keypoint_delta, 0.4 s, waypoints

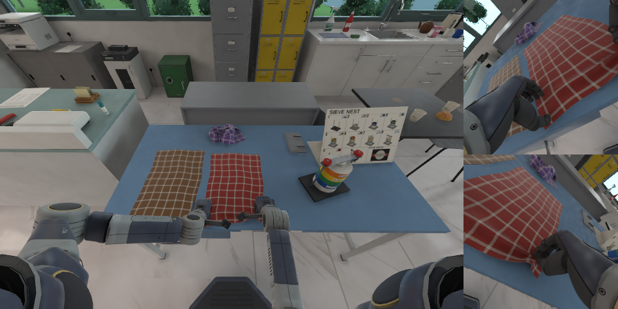R 119 725 304, 0 100 0, 1 0 100, 0, tips 15 49 120, 25 53 124, 4 57 124, -12 51 122, -28 53 109. L -102 719 292, 0 100 5, -1 5 -100, 43, tips 15 -18 124, 21 -76 125, 4 -77 125, -13 -77 121, -28 -79 109. Base. Head 0 48. Camera 1540, 0 75 67, 100 0 0

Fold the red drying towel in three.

R500501500t505524486i494483492m501490496r500500500l500500500 L500506500500500495500500504t500500500i500500500m500500500r500500500l500500500 B500500500
